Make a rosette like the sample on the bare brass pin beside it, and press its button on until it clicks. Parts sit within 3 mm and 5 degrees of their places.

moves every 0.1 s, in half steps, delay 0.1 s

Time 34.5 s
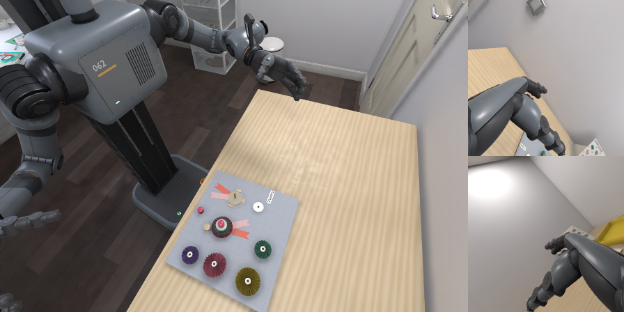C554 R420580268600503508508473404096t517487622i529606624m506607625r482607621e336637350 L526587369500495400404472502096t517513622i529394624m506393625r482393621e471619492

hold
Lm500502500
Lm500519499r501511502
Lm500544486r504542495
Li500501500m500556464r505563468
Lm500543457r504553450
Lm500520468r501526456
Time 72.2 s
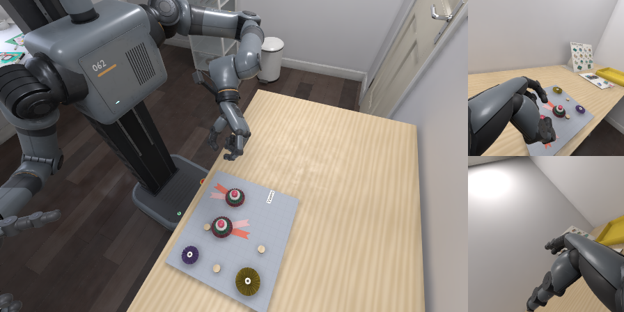C554 R420580268600503508508473404096t517487622i529606624m506607625r482607621e336637350 L484613330455569444425505566017t517477607i526431609m506456575r487460567e506593461

done
